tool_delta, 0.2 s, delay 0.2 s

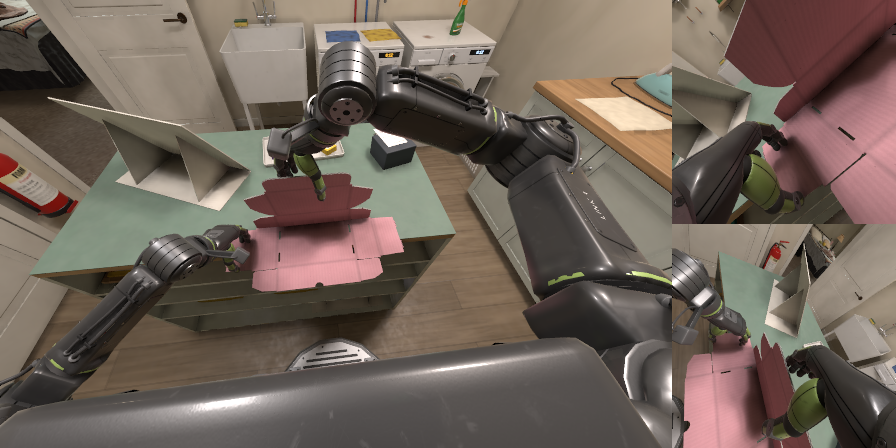R -67 322 322, 6 100 -4, -79 7 61, 80, tips 15 -1 124, 22 94 126, 4 95 125, -12 95 122, -28 95 107. L -256 536 281, 1 100 2, -2 2 -100, 70, tips 15 -4 124, 24 -89 125, 6 -90 125, -10 -40 66, -21 -39 59. Base. Head -6 55. Camera 1402, 0 82 58, 100 0 0

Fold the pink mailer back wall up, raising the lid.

R498502502500500500499t500501500i500499500m500500499r500500500l500500500 L499504517493501500507t500501500i500500500m500488503r500500499l500500500 B500500500
